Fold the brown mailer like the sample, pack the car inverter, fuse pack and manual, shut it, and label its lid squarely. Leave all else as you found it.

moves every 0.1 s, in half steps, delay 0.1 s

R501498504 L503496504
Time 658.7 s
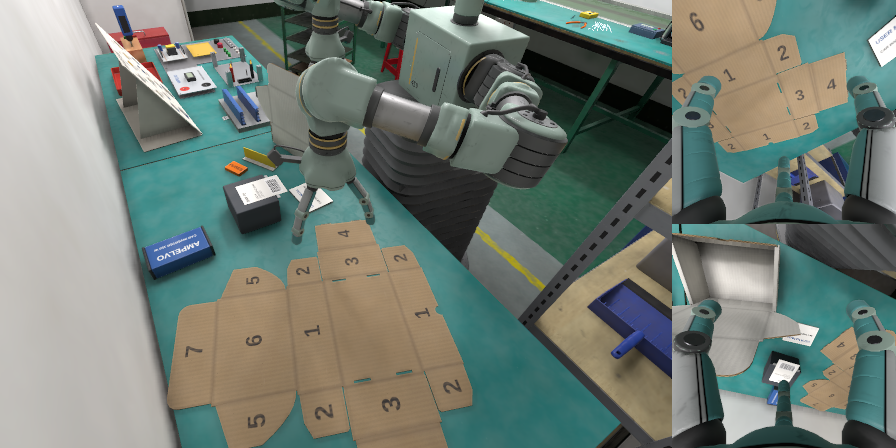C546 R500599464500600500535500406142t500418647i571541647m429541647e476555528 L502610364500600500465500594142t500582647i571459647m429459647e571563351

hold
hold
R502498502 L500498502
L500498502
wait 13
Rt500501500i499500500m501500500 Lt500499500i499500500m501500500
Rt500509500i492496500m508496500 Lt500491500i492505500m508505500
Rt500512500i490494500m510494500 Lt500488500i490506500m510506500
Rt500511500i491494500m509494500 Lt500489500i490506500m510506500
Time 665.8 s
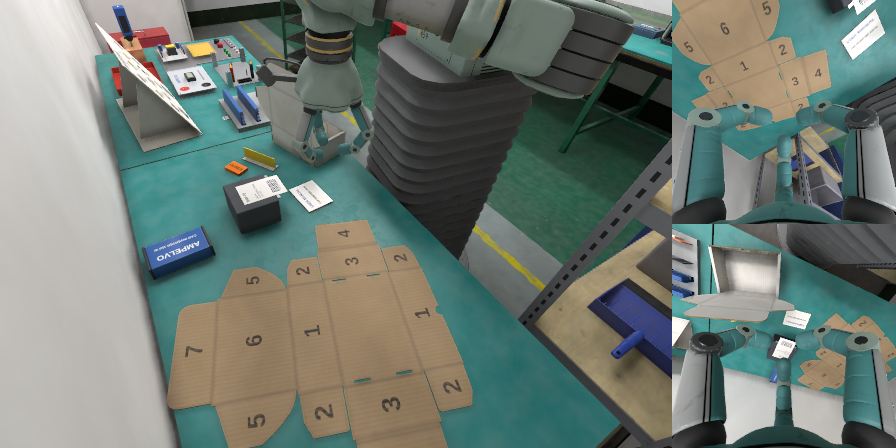C546 R500564464500600500535500406030t500477633i520511633m480511633e476520528 L502575364500600500465500594030t500523633i520489632m480489632e571528351

hold
hold
hold
hold
hold
B500505503
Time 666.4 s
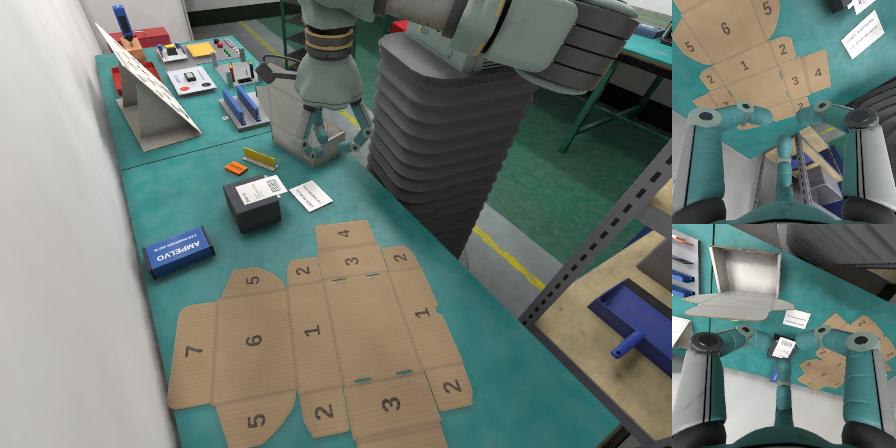C546 R500564464500600500535500406030t500477633i520511633m480511633e476520528 L502575364500600500465500594030t500523633i520489632m480489632e571528351

B501515510
B503529520
L506500491 B504541529
B504551535
B504556539
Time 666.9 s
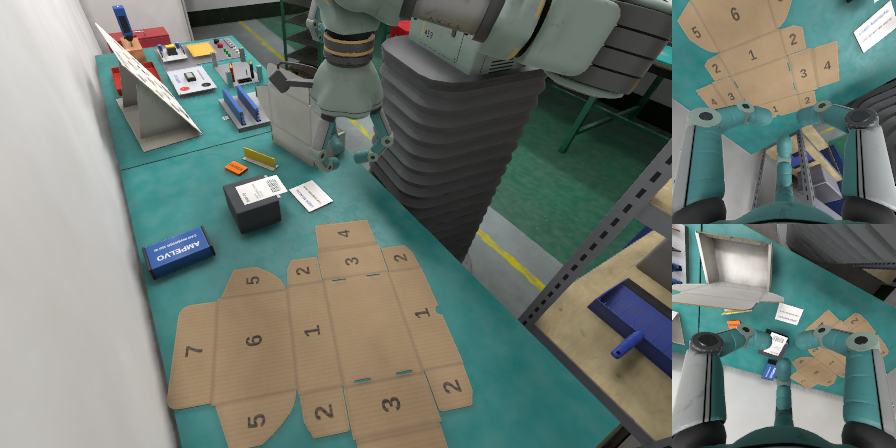C546 R504564448500600500541500409030t500477633i520511633m480511633e478520504 L513574348500600500460501591030t500523633i520489632m480489632e586528334

B504556539
B504552536
B503545531
B502534524
R496498511 B501520515
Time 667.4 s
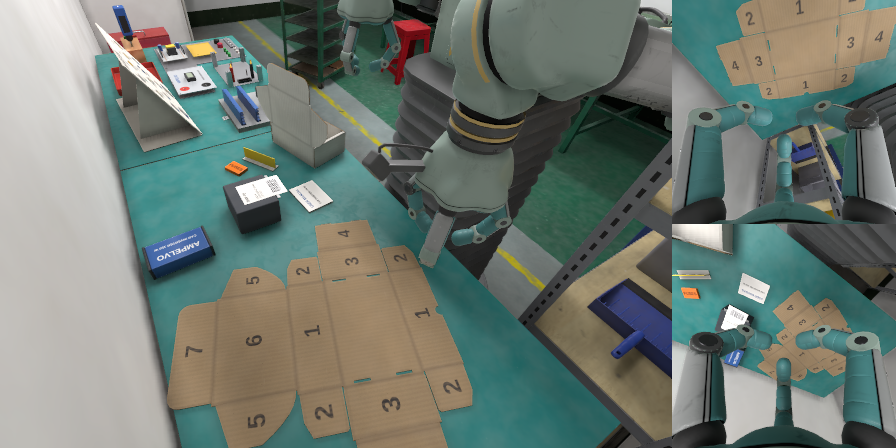C546 R520564410500600501552501415030t500477633i520511633m480511633e484520468 L541575312500600501448499586030t500523633i520489632m480489632e611528311

hold
hold
hold
hold
hold
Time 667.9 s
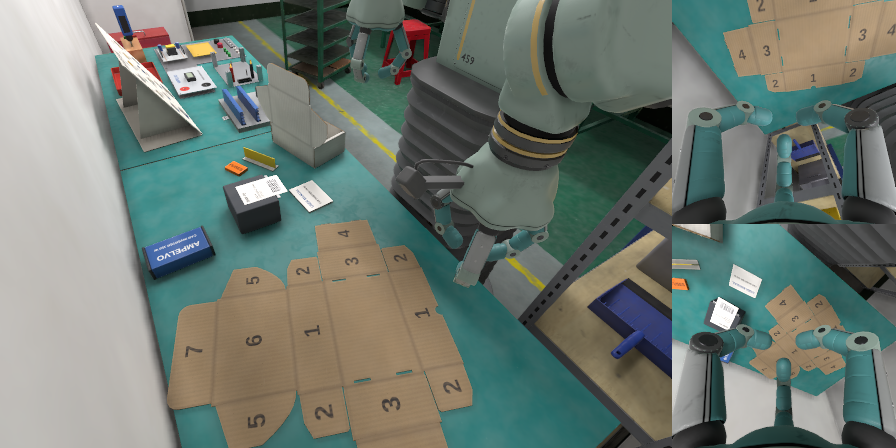C546 R520564408500600500553500415030t500477633i520511633m480511633e485520465 L543574310500600500447500585030t500523633i520489632m480489632e613528310

hold
hold
hold
hold
hold
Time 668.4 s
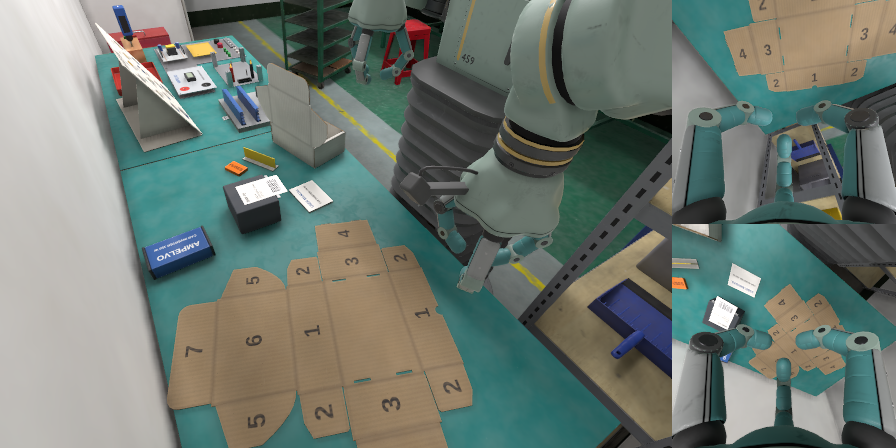C546 R522564406500600500553500416030t500477633i520511633m480511633e485520465 L545575308500600500447500585030t500523633i520489632m480489632e614528310

hold
hold
hold
hold
L499500504500498500500
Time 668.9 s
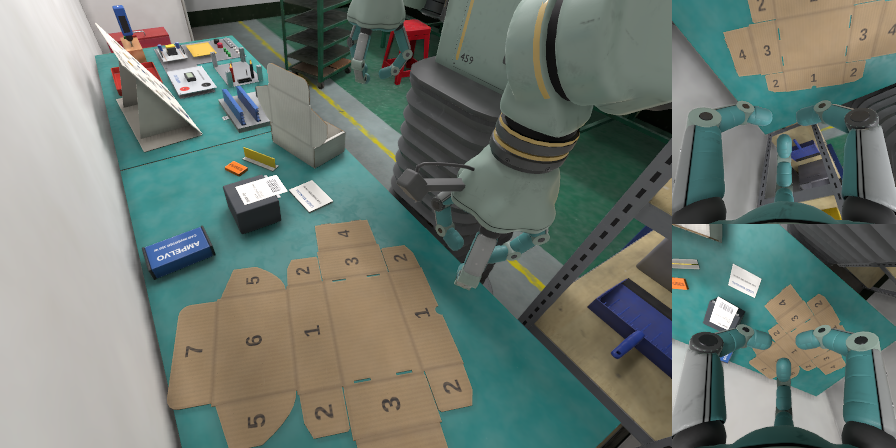C546 R522564407500600500553500415030t500477633i520511633m480511633e485520465 L544575309500600500447500585030t500523633i520489632m480489632e614528310

L496508503500492500500
L492518502500484498500e484508501
L491532496500476498500e484508501
L489544494502468498500e482508501
L486556491502460498500e480512502
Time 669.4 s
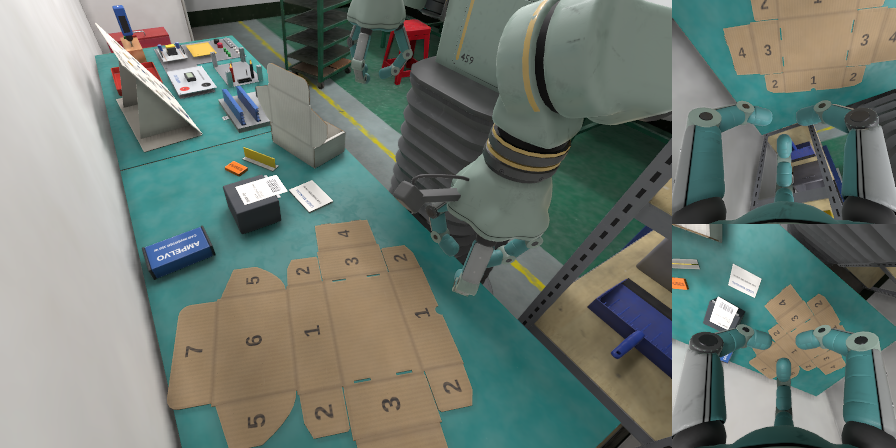C546 R521564407500600500553500415030t500477633i520511633m480511633e485520465 L543578308501600500439500580030t500523633i520489632m480489632e612529310

L484566491502452498500e474520501
R501498504 L484576489500444498500e474522501
L485584487500438498500e474524501
L485592487500432498500e470526502
L487598486500428498500e472524503
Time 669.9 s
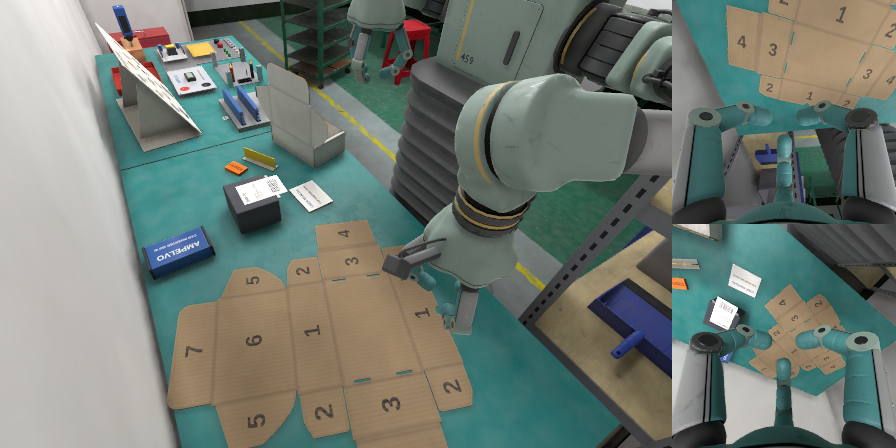C546 R521564407500600500553500415030t500477633i520511633m480511633e485520465 L540594305502600502415501552030t500523633i520489632m480489632e608533310

L491600485500426498500e472526503
L495600485498424498500e470528504
L497600484498422498500e470534504
L499598484498422500500e474530505
L501594484496424501500e474532505
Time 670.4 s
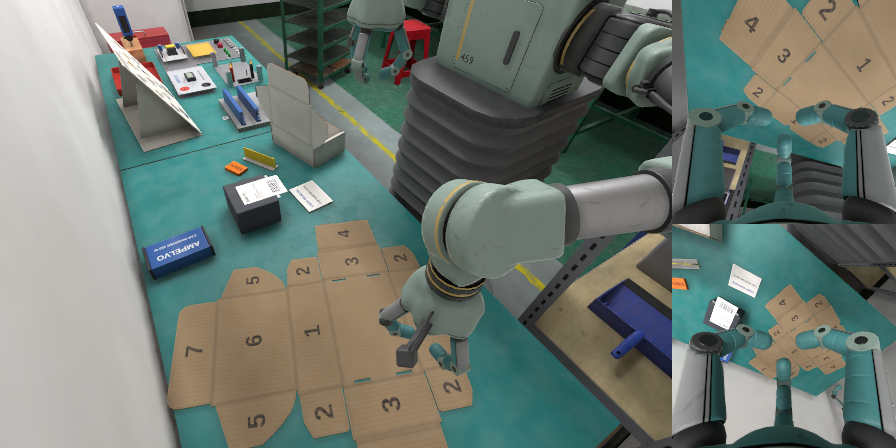C546 R521564407500600500553500415030t500477633i520511633m480511633e485520465 L538615302503600503400503502030t500523633i520489632m480489632e604539310

L503586485496428501500e473530505
L507578484496432501500e476530505
L508570486496438501500e481526506
L509562486496446503500e483522505
L508550490496454503500e485518505
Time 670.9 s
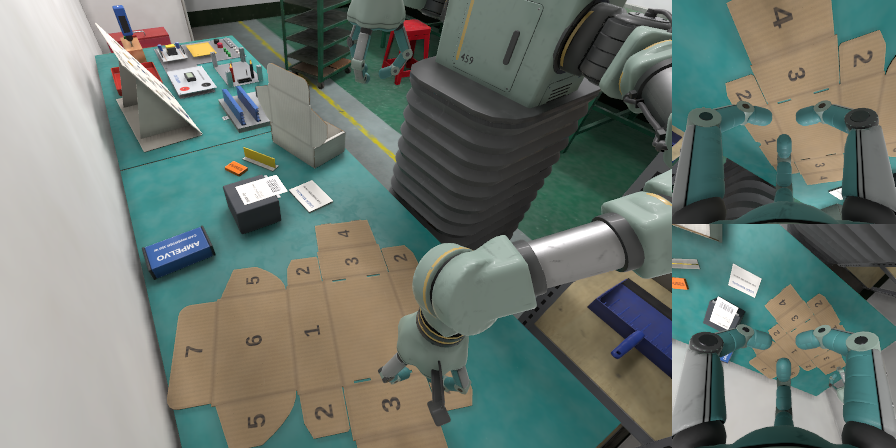C546 R521564407500600500553500415030t500477633i520511633m480511633e485520465 L538633298502600502411502455030t500523633i520489632m480489632e600544311

L508540490496464503500e484520503
L505526495496472501500e487514505
L504516497498482500500
L502506500498490500500
hold
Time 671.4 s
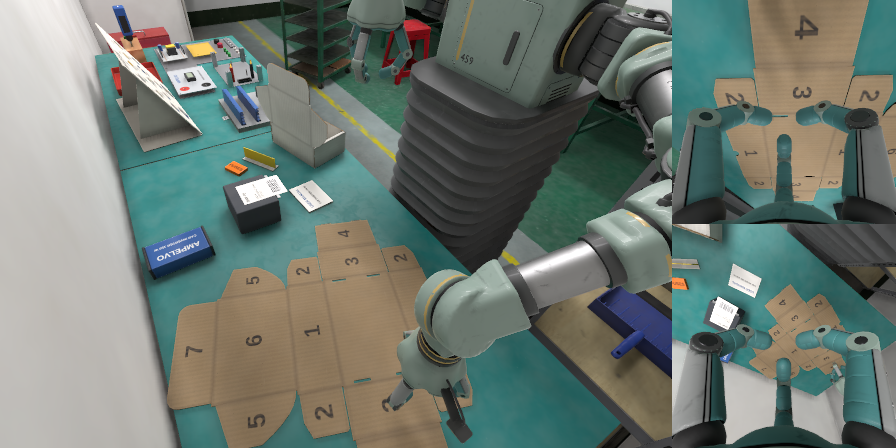C546 R521564407500600500553500415030t500477633i520511633m480511633e485520465 L539640296500600501423501436030t500523633i520489632m480489632e599546311

hold
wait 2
R499504496500498500500
R496524478499492496500
R490558451501484494500e502530467
R485602421502474489500e504550448
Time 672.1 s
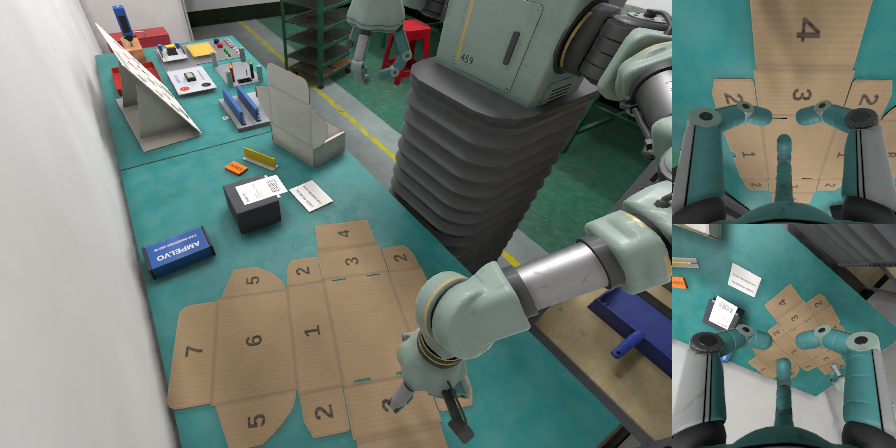C546 R521566405501600500555500417030t500477633i520511633m480511633e485523463 L539640296500600500424500435030t500523633i520489632m480489632e599546311

R479644400502464489500e511568429
R474684389500456490500e516586417
R470712390497450494500e524596414
R469728402494446499500e529604419
R468728421493446505500e537604419
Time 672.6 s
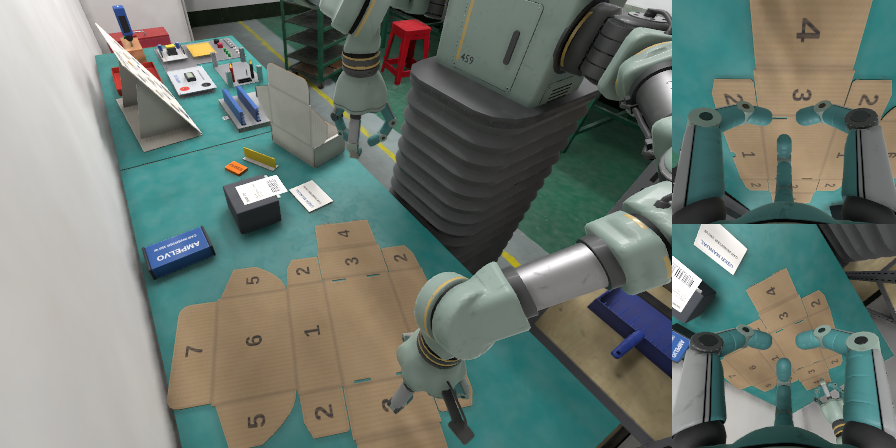C546 R516599384508600503576496435030t500477633i520511633m480511633e489538447 L539641296500600500424500435030t500523633i520489632m480489632e599546311

R470708441492448510500e539594429
R475676458492454512500e536582446
R480632471494462511500e533562459
R487584484496474509500
hold
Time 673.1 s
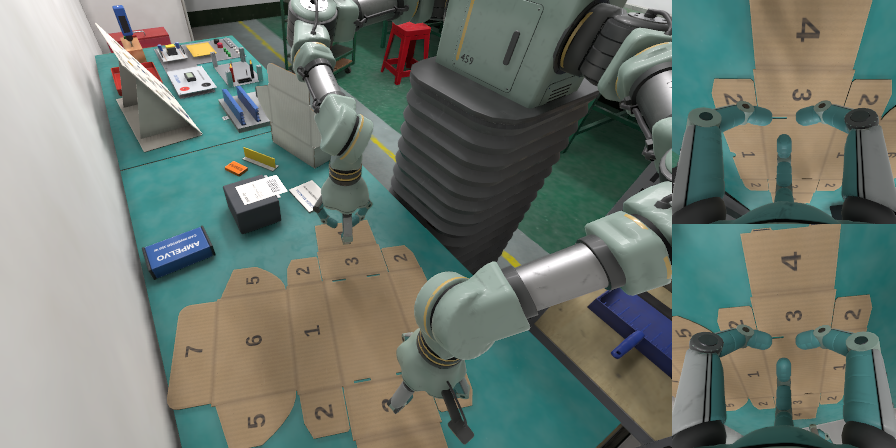C546 R511637372502600501593499463030t500477633i520511633m480511633e496554436 L539641296500600500424500435030t500523633i520489632m480489632e599545311

hold
hold
hold
R500532502 L501530504
R500564502498500500500 L500564502
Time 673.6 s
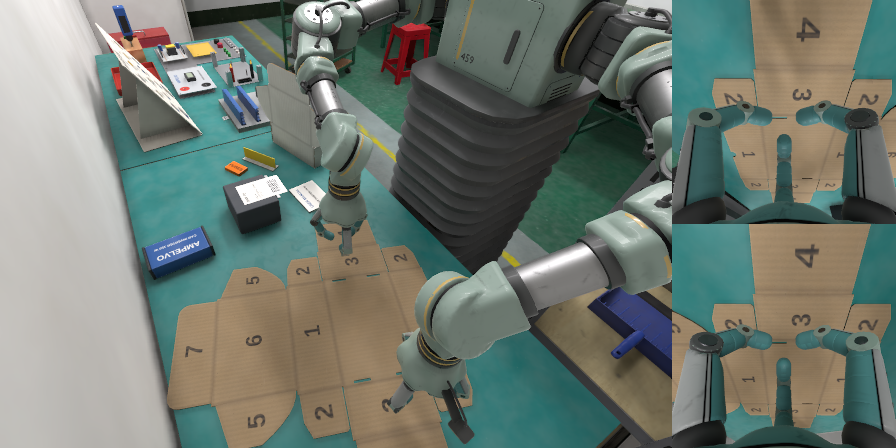C546 R510640372500600500594500467030t500477633i520511633m480511633e496555436 L539640296500600500424500435030t500523633i520489632m480489632e599546311

R502594502 L503594504
R500598502 L500596502
R500578502 L502576502
R501552504 L501550504
R503530504498500500500 L501528504
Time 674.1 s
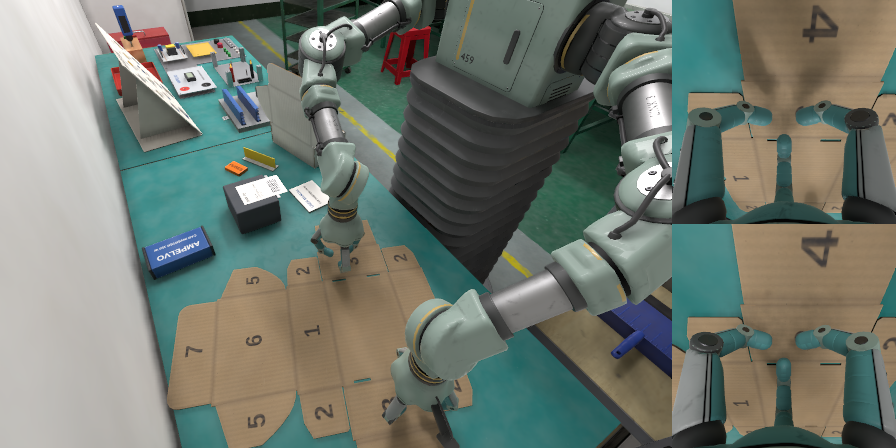C546 R510658371500600500594500467030t500477633i520511633m480511633e500568434 L539658295500600500424501435030t500523633i520489632m480489632e594558314

R503518504 L503518506
R501512506500498500500 L510510508498498500500
R501512506500494498500m500501500 L517510513500494500500
R500512510500490498500i500501501 L531510523500490500500i500499501m500499501
R498510513500484500500 L545508530502484498500
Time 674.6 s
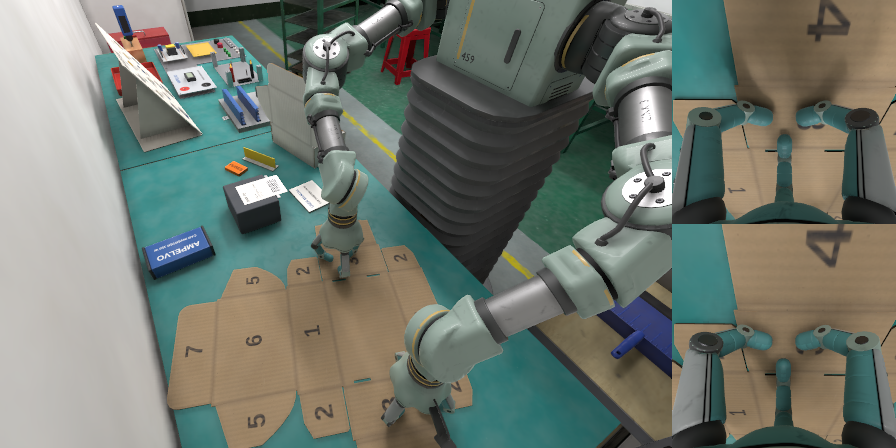C546 R510660371500600499595500468030t500477632i520511632m480511632e500569434 L540660296499600499425499434029t500523632i520490631m480490631e596559313

R499510515500480500500 L559508540502480498500e548500483
R499510516502476500500 L566508546502476498500i501497502m499498502e558500483
R500510518502474500500t500498502i503499502m501501502 L571508549502474498500t500500502i501497503m499497503
R500508518502472500500i504499503 L574508555502472498500i502497503m498497503
R500508518502472500500t500497503 L574508557502472498500i502497503
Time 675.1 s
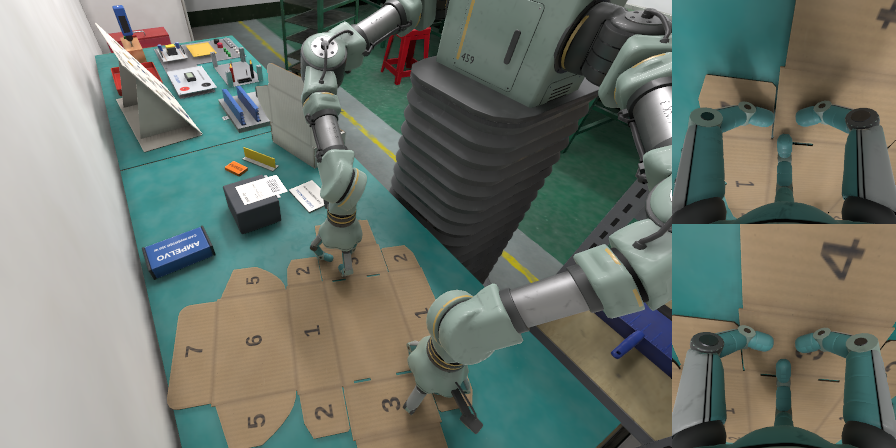C546 R510660373500600499599500483028t500479631i518512631m480511631e499568435 L550660303499600499436499423028t500523632i518490631m481490632e607557310

R500510518502474500500i504499503m500502502 L573510559502472498500i503497503m498496503
R499510516502476500500t500497503i505500503m500502502 L568510556502474498500i503496503e560516492
R501510514502478500500t500496503i505500503 L561510551502476498500t500501502m497496503
R501510514502480500500 L554510545502480498500m497496503
R500510512502484500500i506500504m500503503 L544508536502484498500i504496504
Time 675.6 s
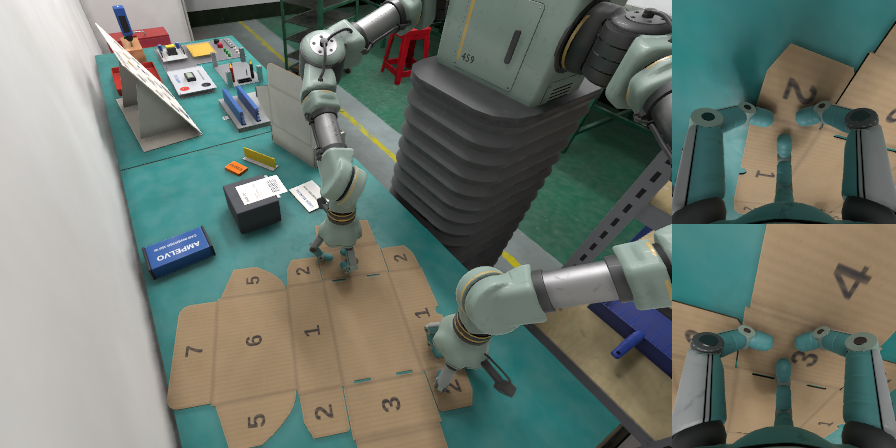C546 R510660374500600499600500500028t500478632i518511632m480511632e499567436 L562660313498600499450499413028t500523633i518489632m481489632e619557308

R500506512t500496503 L532506526
R500500510t500496503i506501504 L521500516i505496503m497496502
R500492510t500496503 L512492510i501500499
R498480509m499503502 L505480503m498496502
R481460506495500497500i504502502 L489460484502500500500i498502498
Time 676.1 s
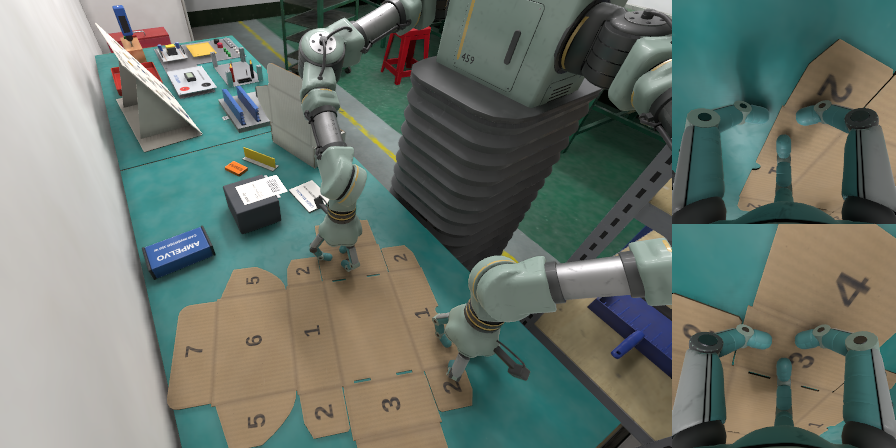C546 R510659375500600500600500506032t500475634i521511634m480512634e498566436 L566659317499600500455500411034t500524634i522486634m479487633e622557308

R461442499491500494500t500500499i502501500m500500499 L468442463505500503500t500499499m501501500
R432438497486500492500t500502498i497500498m500498498 L449442439509500506500m502503498
R413446494484500489500t500503498 L434454423512500508500i499501500
R399456493481500487500i497500498 L424466413514500508500t500500499m501502499
R401462493481500487500i498500499 L421470409514500509500
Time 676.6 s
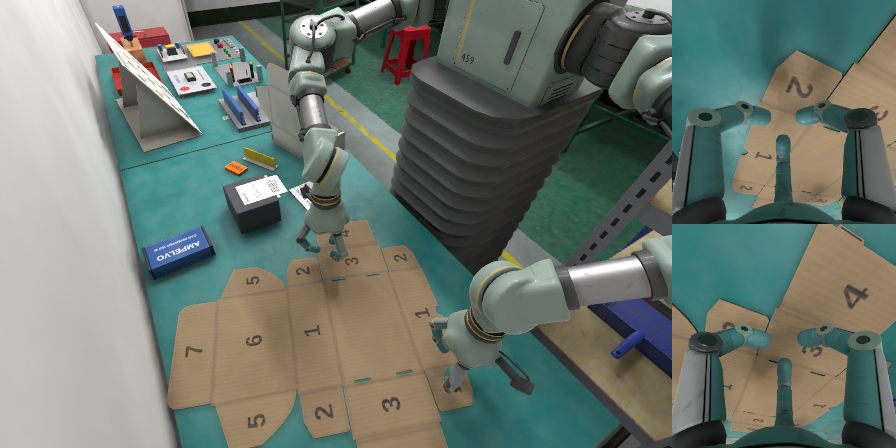C546 R499650374505600493600495506032t500476633i522512634m480512633e492562444 L558650306496600505455503411031t500523633i520488633m480488633e619554308

R428474496486500491500 L421472409514500509500
R461484499491500496500 L428472414512500510500
L450478441
L473486468503500506500
hold
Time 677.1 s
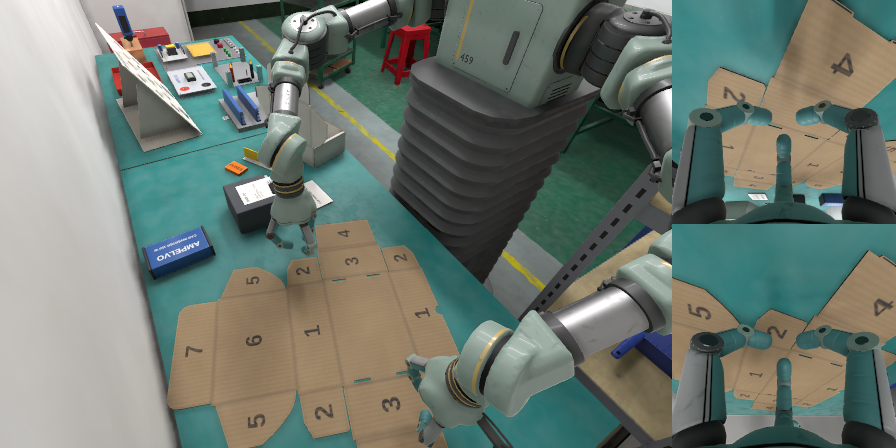C546 R487646372510598485599491507030t500477633i520512633m480512633e490562447 L543646290491599514455509411030t500523632i520488633m480488633e606557310

hold
hold
hold
R515502503502506502500t500491500i507504500m493504500 L497500507498506498500t500509500i508496500m493496500
R529504502505512503500t500488505i514508509m485508509 L494502509495512497500t500512505i515492509m485492509
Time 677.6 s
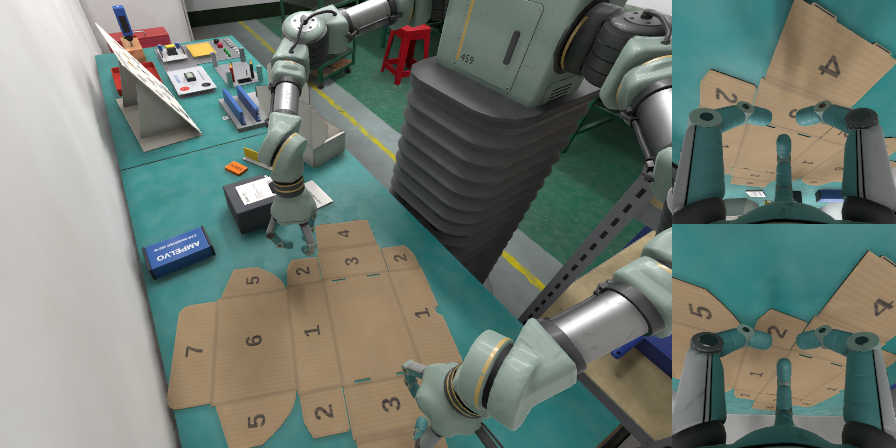C546 R487646372510598485599491507031t500477633i520512633m480512633e490562447 L543646289490598514455508411031t500523632i520488633m480488633e606557310

R543504502507516503500t500481512i517509512m483510512 L490504512493518497500t500519513i517490512m483490512
R545504501507518503500t500482513i512507510 L490504512491518498500t500518513
R545504501509518502500t500488508i509505506m491505506 L491504514491518498500i509495506m491495506
R545506501509518502500t500494503 L489504514491518498500t500506503
R544504504509520502500t500498500 L489504514491518498500t500502500
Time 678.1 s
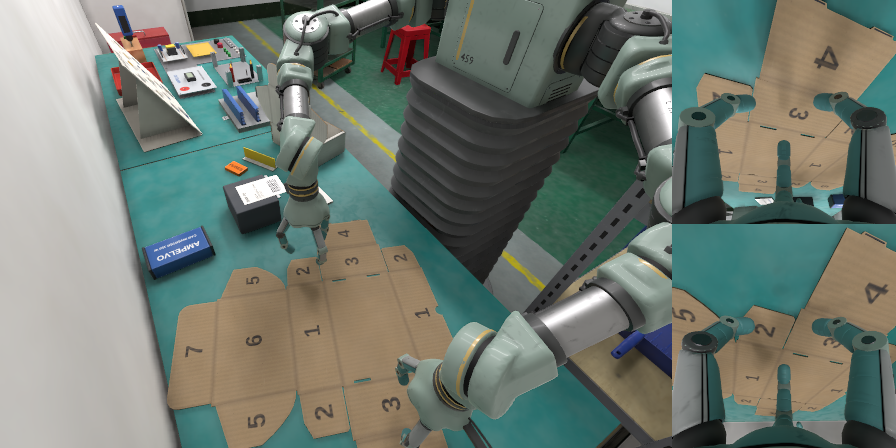C546 R495647372507599489600493495077t500453648i540523646m460523646e492561444 L541647291493599511445505417078t500548647i540477646m460477646e603557311

R544506504507520503500t500500499 L488504512491520498500t500500499
R545504503507520503500 L489504514493520497500
R545504501507518505500 L489504514493520495500
R545504501507518503500 L489504514493518495500
R545506501507518503500 L490504512491518498500
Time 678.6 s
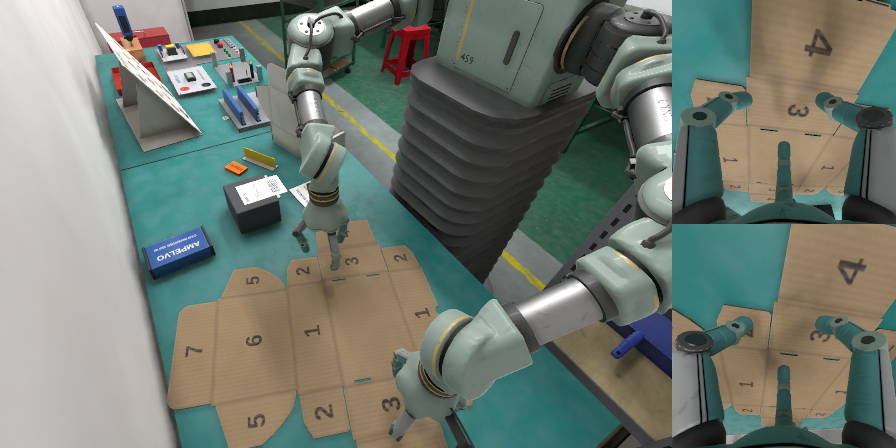C546 R504649372503600493598496481080t500452647i542524647m458524647e494561440 L538649293497600506434503425081t500548647i542476647m458476647e599557312

R545508503509520502500 L488506512491518498500
R544510504509518502500 L489510514491518498500
R537518503507516503500 L490518512493516497500
R529528502505512503500 L494528511493514497500
R519532502502508502500 L497528507
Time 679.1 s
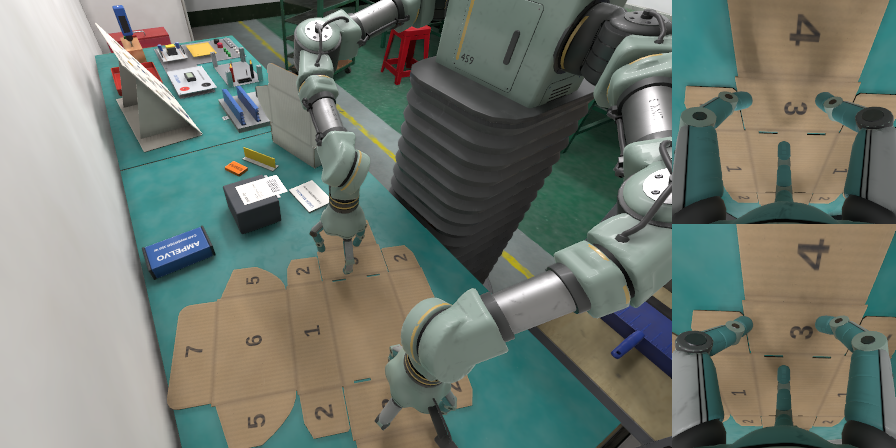C546 R512652372501600499595499468080t500452647i542524647m458524647e498563436 L536652294499600501425500433081t500548647i542476647m458476647e595558314

R511528502 L499526506
R503522504 L501520504
R501516504 L501516506
R501512506500496500500 L510512508500498500500
R499512506500494500500 L517512513500494500500
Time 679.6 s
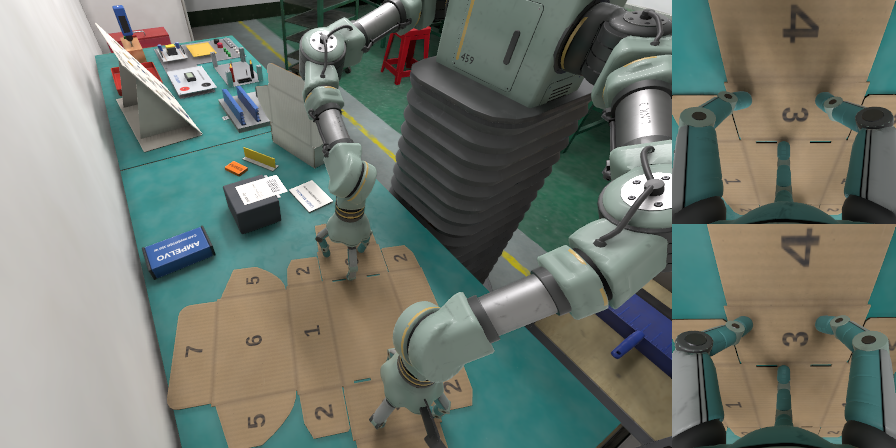C546 R514656372501600499594499466080t500452647i541524646m458524647e499566435 L535656295500600500424500436081t500548647i543476647m459476646e593561315

R498512509500488502500 L530512521500488500500i498500500
R496512513500484502500m502501500 L544512528500484500500i498497500e534490485
R497512517500478502500t500499500 L558512536500480500500m499496500
R496512521500476502500 L567510542500476500500i500495501m499494501
R496512523500472502500i503497501m503501500 L573510549502472500500i502493501
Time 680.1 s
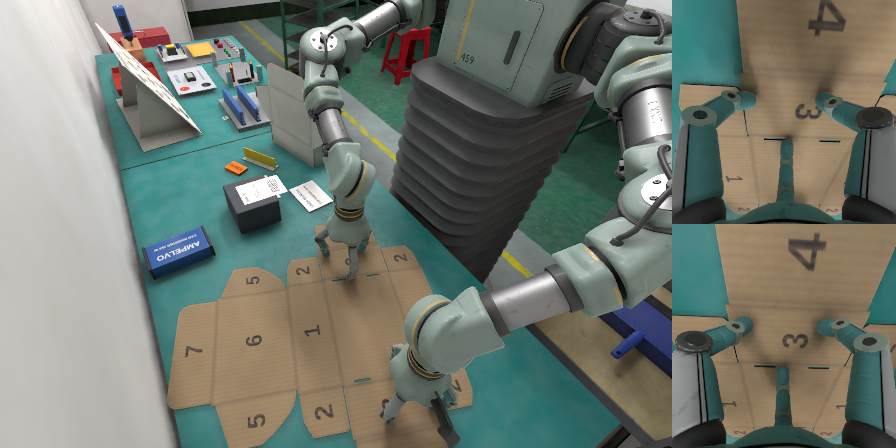C546 R514656373501600499597499474080t500453646i539527646m456523646e498566435 L541656298499600499430499429074t500548647i539481645m461482645e601558311

R494512524500470502500m504501500 L576510556502472498500m495491502
R494512522500470502500m504501500 L577510558502472498500i505489502m494489502
R494512520500470502500i506496502 L574510557500472498500i506491502m495489502
R495512517500472500500t500498501i507496502m503501501 L570510554500474498500i506492502m496489502
R497512515500474500500i508496502 L563512549500476498500m497491501
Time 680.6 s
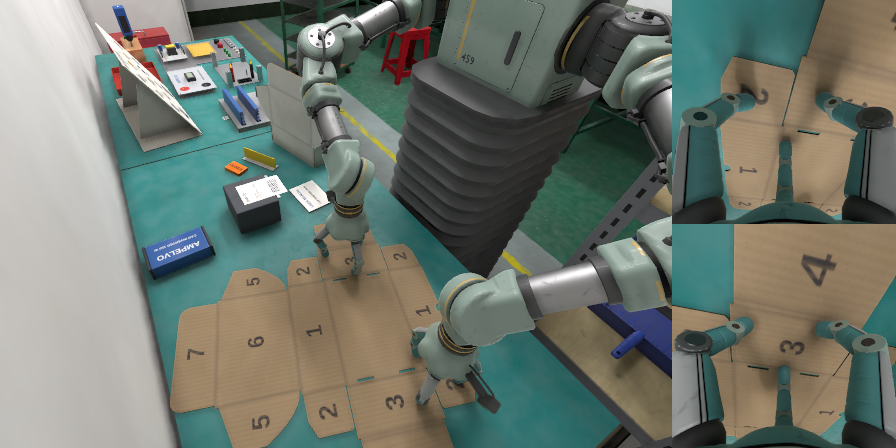C546 R514656376501600499600499493078t500453646i536527646m458524646e497565437 L554656308499600500445499417079t500548647i540477646m458477647e613555308

R496512513500478502500t500498501i511493502 L553512543502480498500i505493501
R496512511500482502500i511495501 L543512534502484498500i505493501
R498508511t500497500i511495501 L531506523500490498500i501501500m501494501
R496504511i512495501m502501500 L519500515i498505499m502494501
R498494511i510496501 L512492510t500494500i496506499m507501500
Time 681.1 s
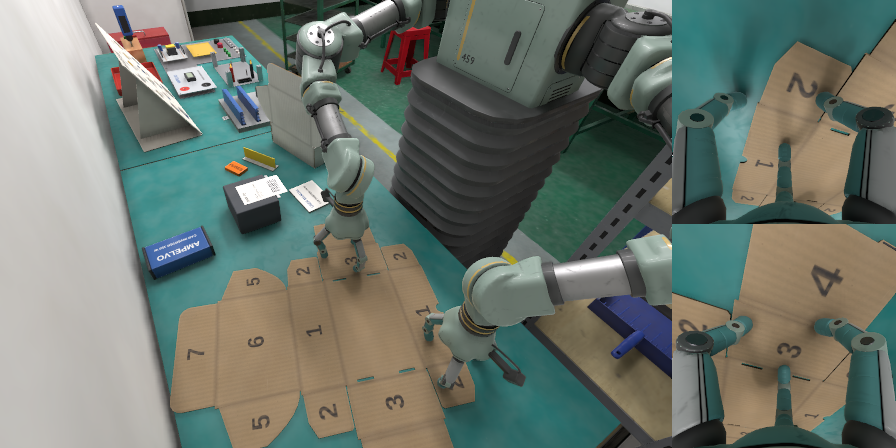C546 R513656376501600500600499505080t500451647i541523647m458524647e497564437 L562656314498600501455500411086t500548646i544472647m454475647e620555308

R500486508t500501500 L507484507t500487498i487509498m517509498
R499484506t500502500i506499500 L505482503t500483497i481512496m523514495
Ri498502500m499499500 Lt500506500i502499500m497500500
Ri494503500m498499500 Lt500512502
Ri493503500 L503496504
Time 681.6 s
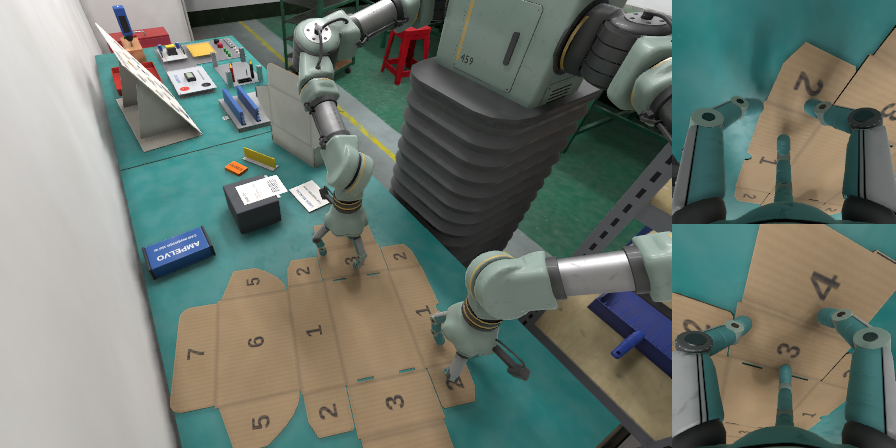C546 R513654377500600500600500506083t500452647i548522647m460524647e496562438 L563654315500600500455500411063t500541646i534480646m467481645e621554307

hold
Ri497501499
R499498504500500498500t500493500i505504500m493504500 L493496493500504502500t500507500i507496500m493496500
R493496505499502496500i506504500 L479494476501512504500t500508500i507496500
R487494507499504494500 L466492460501520506500
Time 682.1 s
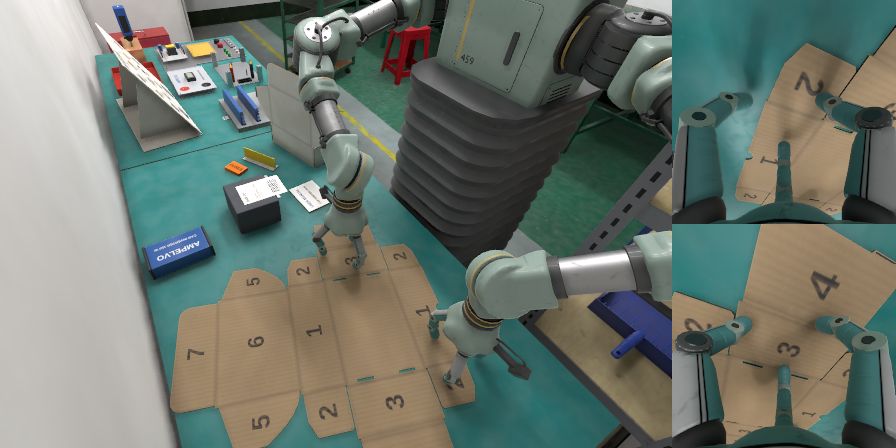C546 R513654377501600500600499506087t500448647i544526647m456526647e496562438 L563654314500600500454500411087t500551647i544474647m456475647e620554307

R483494507498506492500 L459492449499524506500
R481494508500506492500 L457492445500524508500
R481494508500506492500 L457492445500524508500
R483494507500504492500 L457492445500526508500e462504505
R483494507500504492500 L457490445500526508500
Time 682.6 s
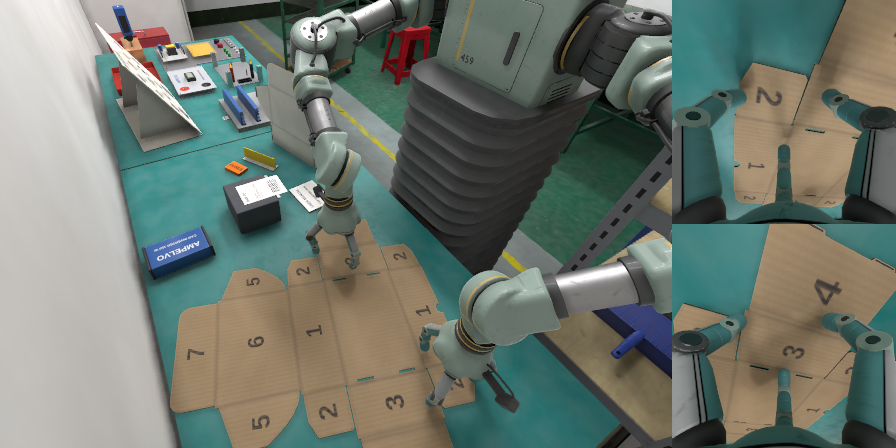C546 R509653378506600500600494502094t500445647i548528647m452528647e494563441 L554653303495600501441498420094t500555647i547472646m453473646e616555308

R485498507500504492500 L457494447500524508500
R487504507 L462504452500522508500
R493512505499502496500 L471514467499516506500
R496516503 L482518483499510504500
R506514499 L492514502
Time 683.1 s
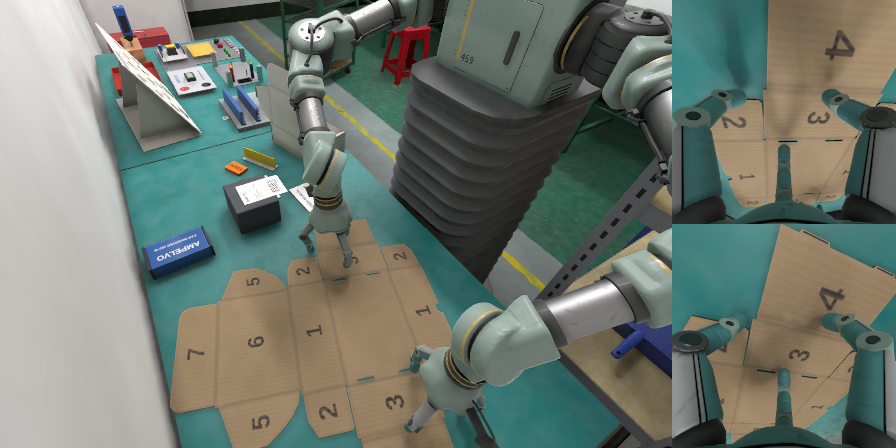C546 R507654379511599500599489500094t500445647i548528647m452528647e493565442 L546654293490599503429495430094t500555647i548472646m452473646e609557309

R515506493 L497506517
R519504492 L501502524
L507502525
R508502498500498498500 L515502524
R502502502502496498500t500502500 L523502526i498498501
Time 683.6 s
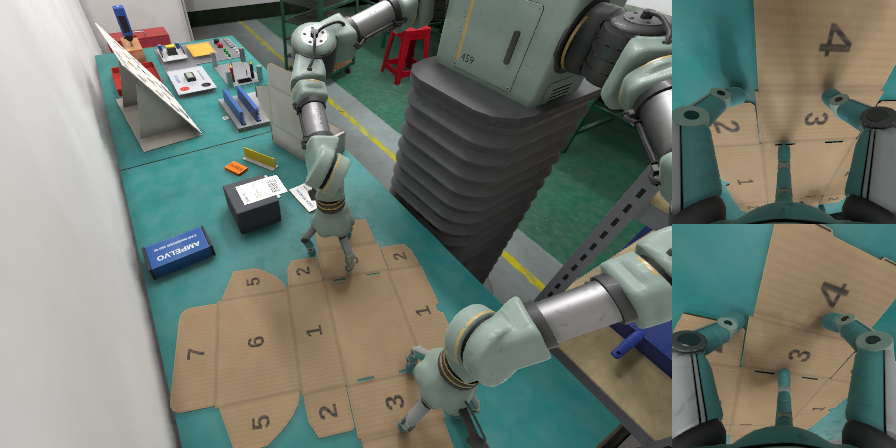C546 R508655377510600499600490500096t500443647i548528647m452528647e495565441 L546655296490599502428494431095t500555647i549474646m452473646e609557309

R501502504502494498500 L533502532
R499502504502492498500t500502500 L538502537i499496501
R499502504500492498500 L543502541500500500500
R499502504500492498500 L545502544i501494501
R498502502500492498500 L546502546i501493501
